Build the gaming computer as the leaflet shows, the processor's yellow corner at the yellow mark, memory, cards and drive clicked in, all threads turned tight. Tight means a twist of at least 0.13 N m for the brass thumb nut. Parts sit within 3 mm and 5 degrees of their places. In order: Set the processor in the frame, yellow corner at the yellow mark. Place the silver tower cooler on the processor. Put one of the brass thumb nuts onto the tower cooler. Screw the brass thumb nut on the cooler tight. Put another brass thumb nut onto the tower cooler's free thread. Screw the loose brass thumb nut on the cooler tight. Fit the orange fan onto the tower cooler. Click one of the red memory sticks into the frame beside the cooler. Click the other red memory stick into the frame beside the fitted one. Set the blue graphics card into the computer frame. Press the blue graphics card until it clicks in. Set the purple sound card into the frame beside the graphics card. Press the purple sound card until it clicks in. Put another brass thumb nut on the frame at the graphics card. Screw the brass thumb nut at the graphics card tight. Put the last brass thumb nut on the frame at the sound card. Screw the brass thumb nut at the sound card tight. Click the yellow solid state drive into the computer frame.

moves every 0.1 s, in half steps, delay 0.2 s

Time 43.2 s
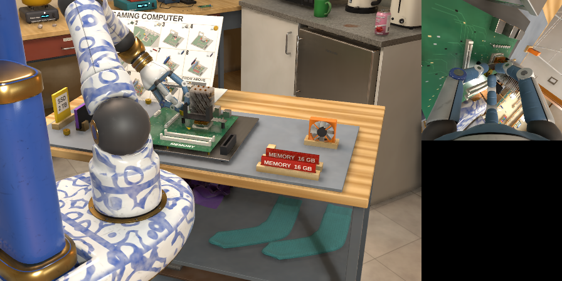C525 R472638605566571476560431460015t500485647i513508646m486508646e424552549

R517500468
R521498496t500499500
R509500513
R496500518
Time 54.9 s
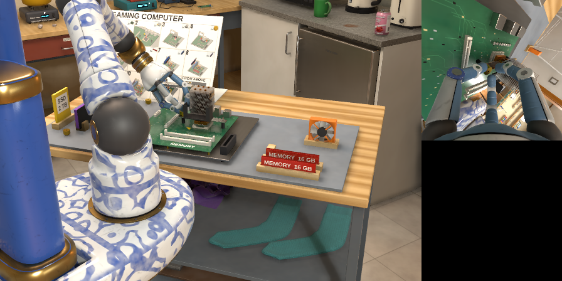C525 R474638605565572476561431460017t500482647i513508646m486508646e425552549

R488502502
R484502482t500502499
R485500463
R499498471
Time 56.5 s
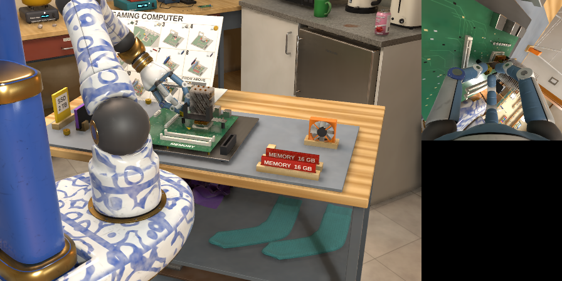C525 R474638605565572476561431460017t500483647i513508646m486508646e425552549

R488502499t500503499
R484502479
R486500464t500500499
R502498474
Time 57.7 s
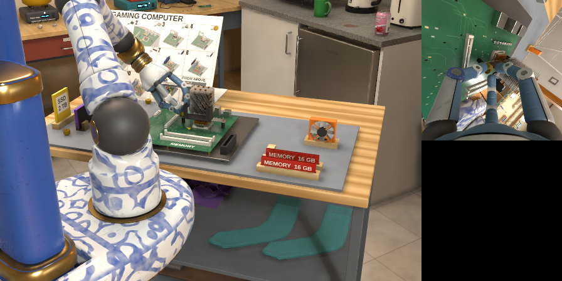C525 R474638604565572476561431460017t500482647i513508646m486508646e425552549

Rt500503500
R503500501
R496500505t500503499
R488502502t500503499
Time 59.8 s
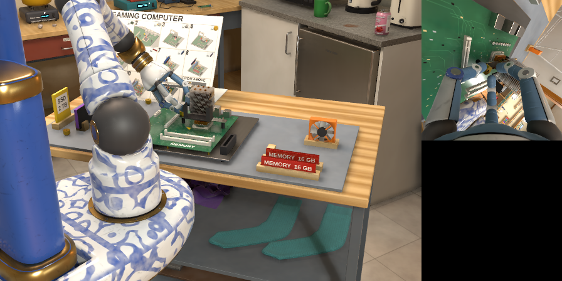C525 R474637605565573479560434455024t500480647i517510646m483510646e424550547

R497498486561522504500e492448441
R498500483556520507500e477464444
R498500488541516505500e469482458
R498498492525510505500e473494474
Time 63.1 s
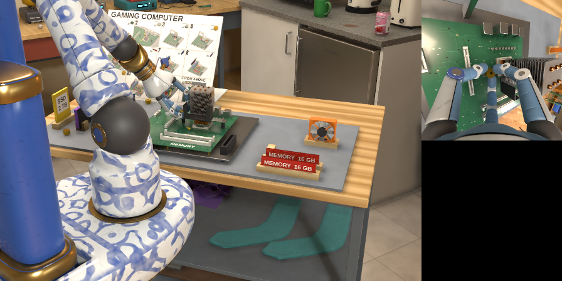C525 R475640603558580517559474423013t500483646i509505645m485509646e415541532

Rt500511495i488494494m516490491
Rt500507497i495498499m510493495
Rt500504498i499501501m506495497
hold
R503502501500502500500
R503502501500516500500
R501502502500532500500e484530522
R502502504500538500500
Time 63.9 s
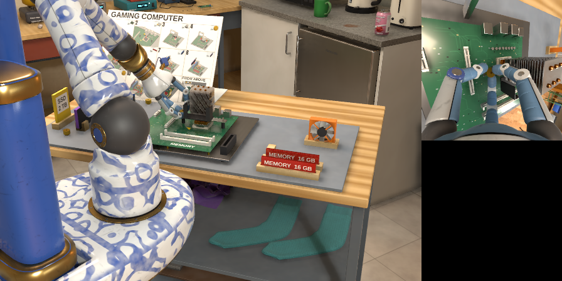C525 R474640603558579517558474423013t500483646i508505645m486509646e415541532

R501502502500540500500e477546530
R504502503500540500500m506493496e476550533
R503502501500540500500i497502500e482552534
R504502503500540500500m505493496e489552535
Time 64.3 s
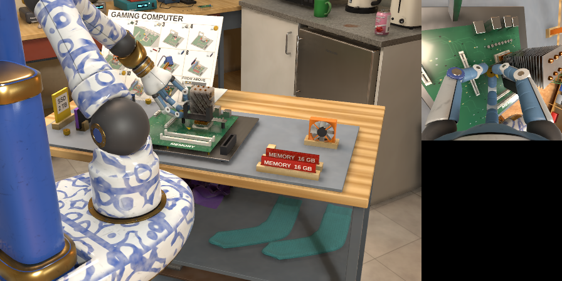C525 R474640603561579500535474410013t500483646i509503645m487509646e410551538

R504502503500542500500e492554536
R503502501500542500500e497554538
R504502500500540500500e502554538
R504502500500540500500e506558537
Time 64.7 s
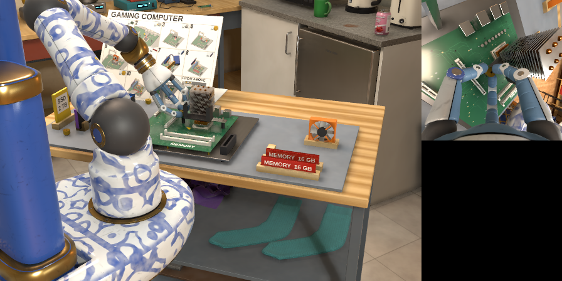C525 R474640603559579485511474404012t500483646i509504645m487509646e408559544

R504502500500540500500e511558537
R504502500500542500500e519554537
R504502500500538500500t500506498i497502499m504492497e523548535
R505504497500524500500
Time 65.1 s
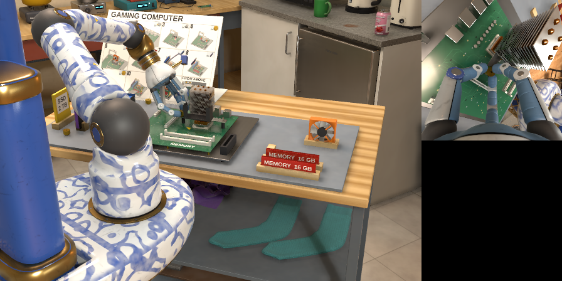C525 R474640603551579467480474406013t500483646i509504645m487509645e410573553

R504504495500510500500
hold
hold
R501498497498502501500t500503499i498500500m502497499
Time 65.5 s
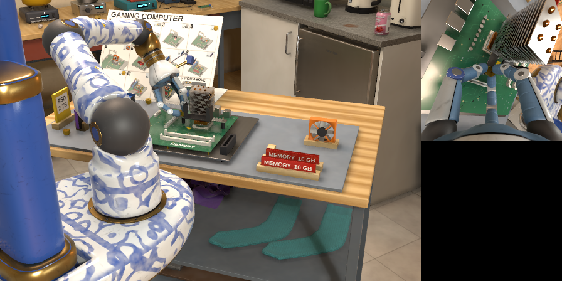C525 R474640603546579460467474409012t500483646i509505645m487507645e412576556

R500494500t500499500i500500501m501500500
R502494499i501500500m499501500
Rt500499500i502501500m499501500
Rt500498500i503501500m498501500
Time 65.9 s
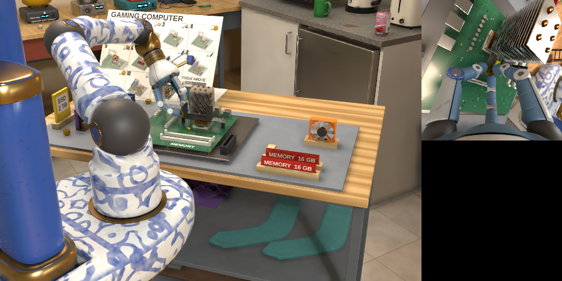C525 R474640603545579459466473410013t500482647i509505645m486507646e413576556

Rt500498500i504502500m498501500
Rt500497500m498502500
R499500498501494502500t500499500i505503500
R499500498501476502500i506504501m498501500
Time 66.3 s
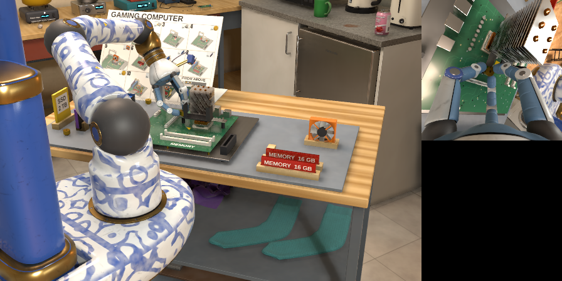C525 R474639603545579459466473410019t500479647i512506645m484509646e413576556

R498500496501458502500m498501501
R497498495501444502500e447470451
R497500495500438500500
R497500495500436500500
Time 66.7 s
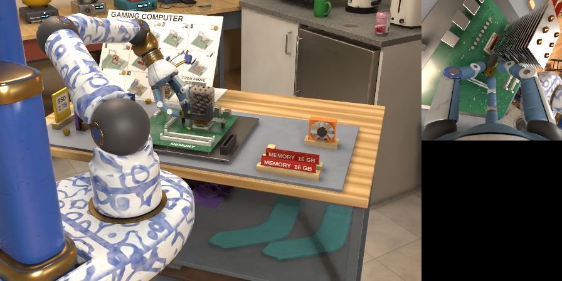C525 R474640603552580470486473405026t500478647i518510646m482510646e405571549

R499500494500434500500
R502502495502434499500
R502502495502440499500
R501504497501452497500i501501501
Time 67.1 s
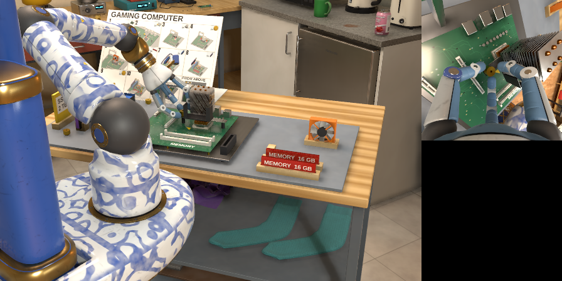C525 R474640603559580497532474409027t500478647i518510646m481511647e398561537

R502502499501466497500
R500500500502482499500
hold
hold
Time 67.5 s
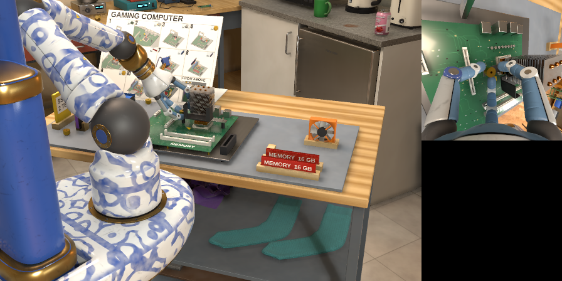C525 R475640603559579516557474422027t500478647i519511647m481511647e399554531

R502502499t500501500i498499500m501499500
R502502499500500500500t500505500i495497500m505497500
hold
Rt500505500i495497500m505497500
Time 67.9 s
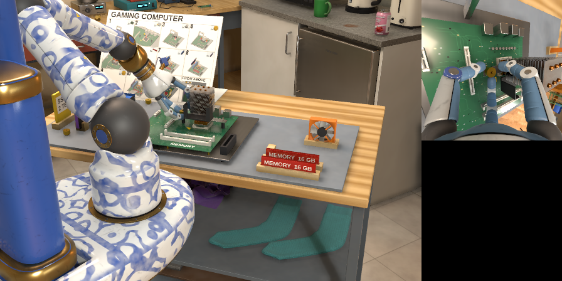C525 R475640603558579518559474423026t500479647i518511647m482510647e399553531

Rt500499500i495497500m501500500
Rt500499499i495497499
Ri494497499
R502502499t500506498i494497497m507496497
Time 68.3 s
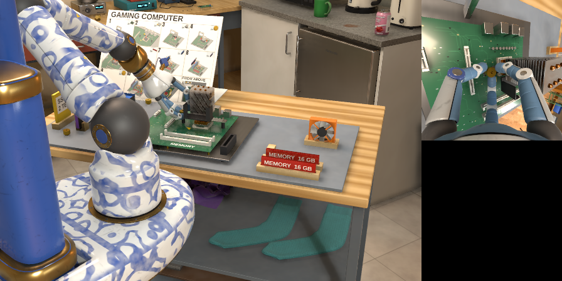C525 R474640603558579518559474424018t500482647i513508647m485509648e399553531

Rt500512496i488493493m514491493
Rt500515494i484491489m517490490
Rt500515493i483490488m518489489
Rt500516492i482490487m520488487
R500502500t500517491i483491489m521487486
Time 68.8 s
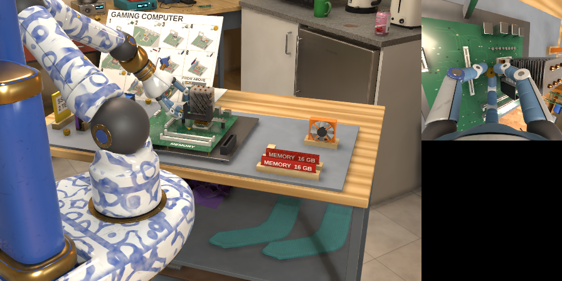C525 R475640603558579518559474424015t500483647i510506646m486509647e399553531

Ri486493492
R500504500500502500500i487494493m520486486
R500502500500514500500
R501502502500530500500
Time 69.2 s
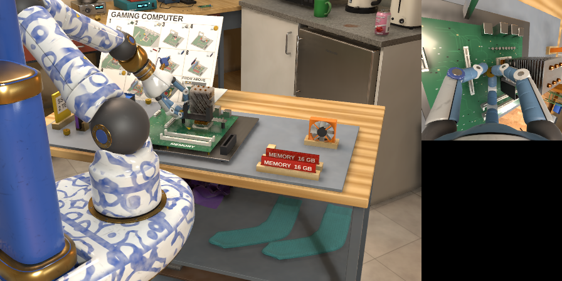C525 R474640603559579518559474423012t500483646i507504643m487509647e399554531

R501502502500540500500
R499502503500540500500t500517491i487495494m517484487
R501502502500540500500
R501502502500540500500i487497493m515481487
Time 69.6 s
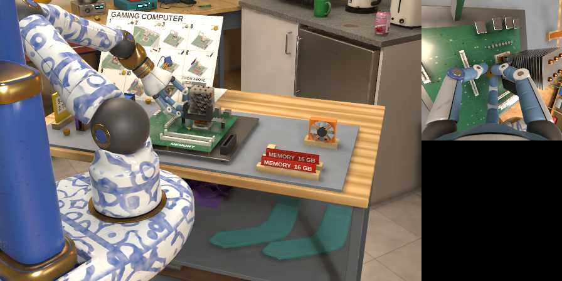C525 R475640603561579503538474411010t500484646i508502644m490511646e397562536

R501504502501540502500
R501504502501542502500
R501504502500542500500t500517491i487498494m515479486
R501504502498542501500
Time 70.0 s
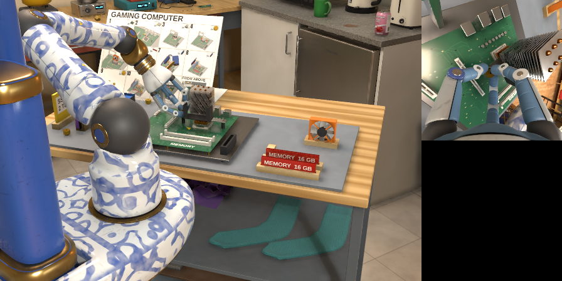C525 R475640603560579488516474405010t500484646i507502643m490511646e399567541

R501502502499540503500i486499494m514478486
R503504501501540502500
R504504500500542500500
R504504498500540500500i484500492m514479487
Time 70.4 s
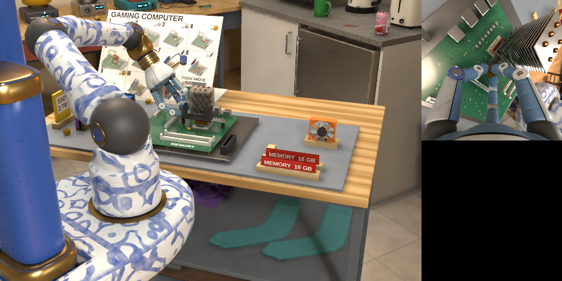C525 R474640603553579470484474405010t500485645i509502645m489509645e406574551

R504504498500526500500
Ri483501492m513479487
hold
hold
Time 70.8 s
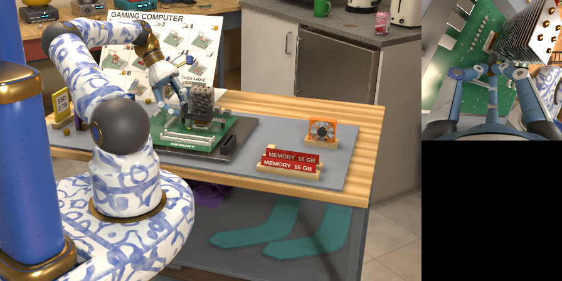C525 R474640603547579460467474409010t500485645i509502645m490509645e411577556

R501498497499502503500t500508496i492499497m508491495
R501494497t500499500i500499500m501500500
Ri501500500m499500500
R501496497t500499500i502501500m499500500
Rt500499499i503502500m498500499
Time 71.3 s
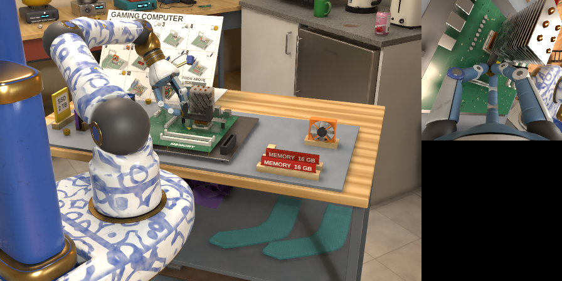C525 R474640603546579460467473409011t500484646i509502645m489510646e412577556

Rt500499499i503502500m498501499
Rt500497499i503502500m497502499
R499500498500492500500t500497500
R499500498501474502500t500498500i503502500
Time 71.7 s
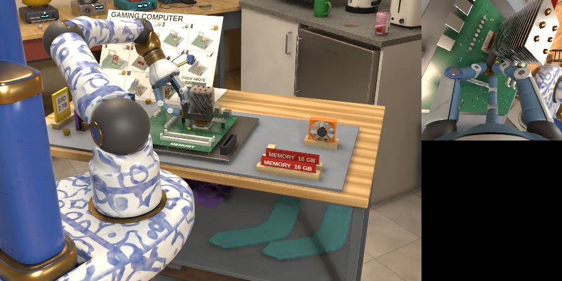C525 R474640603546579460467473410016t500481645i512503645m487510645e412577556

R496500497501456502500t500500501i505505501m497500501
R497500495501444502500i505506501
R497500495500438500500t500500501i504505501m497499501
R499500494500434500500i502503501
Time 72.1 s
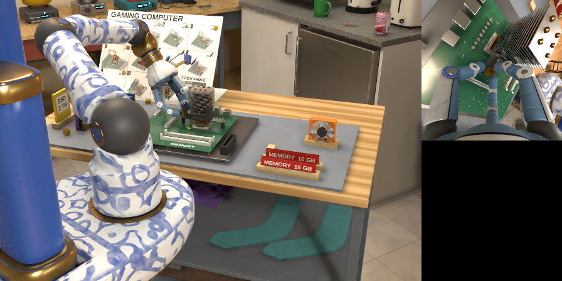C525 R474640603551580469483473405022t500478645i515506645m484512645e407573551

R500500496500434500500
R502500495502436499500
R502502495502440499500
R501502497501452497500
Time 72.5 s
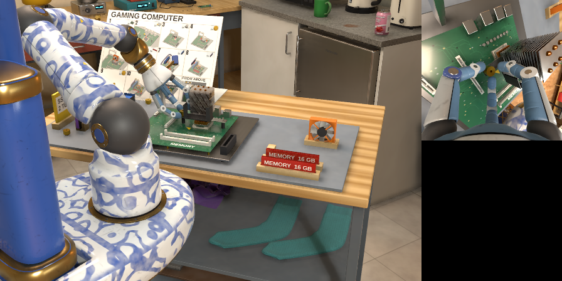C525 R474640603560580498533474409027t500478646i518511646m482511646e398561536

R502502499501468497500
R500502500502484499500
hold
hold
